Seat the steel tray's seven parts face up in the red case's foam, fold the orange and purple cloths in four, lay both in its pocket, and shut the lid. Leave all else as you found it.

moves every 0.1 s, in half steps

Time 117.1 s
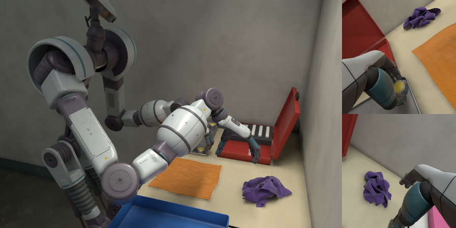C522 R564646505500600500594500467119t521486652i530630654m506630655e459637442 L538691597504600499406504533034t521468653i530413655m506415654e416674658

Lm500504499
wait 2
L500492500
L501482502
L503464501
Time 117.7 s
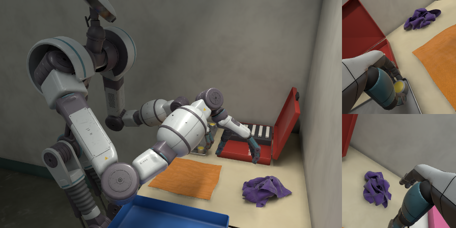C522 R564646505500600500594500467119t521486652i530630654m506630655e459637442 L538689597504600499406504533034t521468653i530413655m506415654e417674658

L503452503
L509452508
L516462518
L529474533e531498513
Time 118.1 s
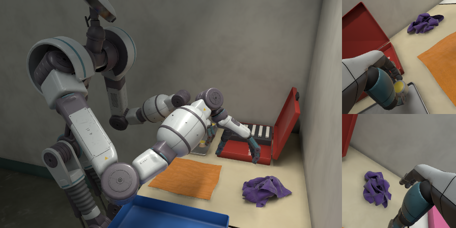C522 R564646505500600500594500467119t521486652i530630654m506630655e459637442 L540680599504600499406504533034t521468653i530413655m506415654e423674660

L543478550
L556482564
L566484576i499508498
L569490581t501487497i499509498
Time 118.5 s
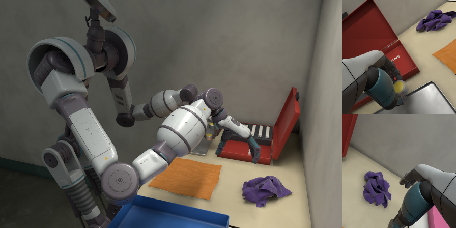C522 R564646505500600500594500467119t521486652i530630654m506630655e460637442 L552677613504600499406504533034t521468653i530413655m506415654e431671666

L572492584t501485496i499510497m500505498
L569494581t501483496i499511497m501506498
L567494575e539482525
L564500570e538484520
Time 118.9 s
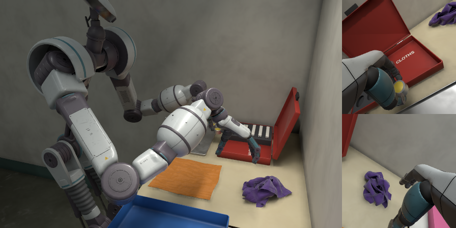C522 R564646505500600500594500467119t521486652i530630654m506630655e460637442 L566676628503600498406504533033t521468653i530413654m506415654e441667673

L564500570499498498500
L562502573
L564500572
L562504571
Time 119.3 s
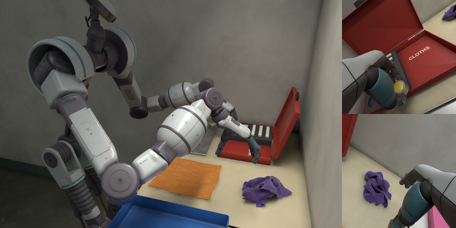C522 R564646505500600500594500467119t521486652i530630654m506630655e459637442 L579676643503600498406504533033t521468653i530413654m506415654e449663677

L561504567
L556506560e539484511
L551508551e537486505
L539514538e526492502
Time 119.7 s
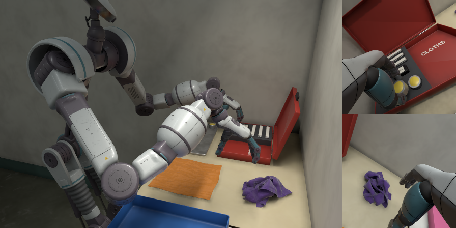C522 R564646505500600500594500467119t521486652i530630654m506630655e460637442 L590678654503600498406504533033t521468653i530413654m506415654e457659680

L529518527
L515522516
L509516510
L504508505
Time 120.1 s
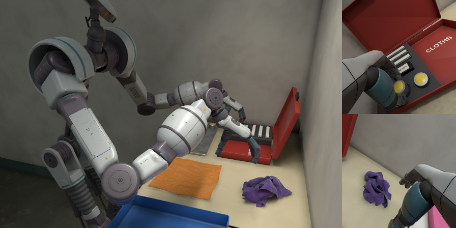C522 R564646505500600500594500467119t521486652i530630654m506630655e460637442 L593682658504600498406504533033t521468653i530413654m506415654e460658680

hold
L499500498
hold
hold
L500500500
